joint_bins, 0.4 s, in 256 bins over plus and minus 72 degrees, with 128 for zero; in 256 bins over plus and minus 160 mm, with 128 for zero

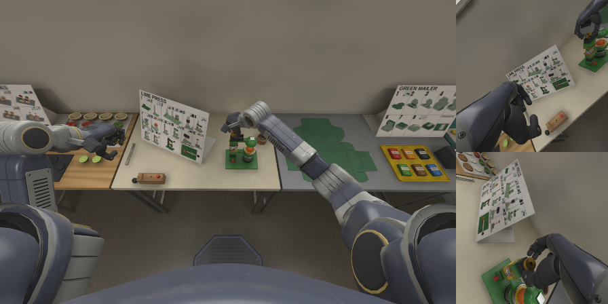R joints 20 46 -64 75 31 -61 15, 578 -26 246, -1 -1 -100, 88 47 -1, 31, tips 15 24 125, 24 70 125, 7 70 125, -10 40 66, -22 39 59. L joints 89 42 -61 117 55 -93 -8, 401 358 382, 0 0 -100, -98 17 0, 12, tips 17 -28 106, 17 -66 108, 6 -43 74, -10 -41 66, -22 -39 60. Torso joints 820. Base. Head 0 58. Camera 102 1 847, 53 0 -85, 0 -100 0

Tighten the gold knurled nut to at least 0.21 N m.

124 142 133 98 194 121 25 82 128 128 128 128 128 128 128 128 128 128 128 128 128 128 128 128 128 128 128 128 128 128 32 128 128 128 128 128 128 128 128 128 128 128 128 128 128 128 128 128 128 128 128 128
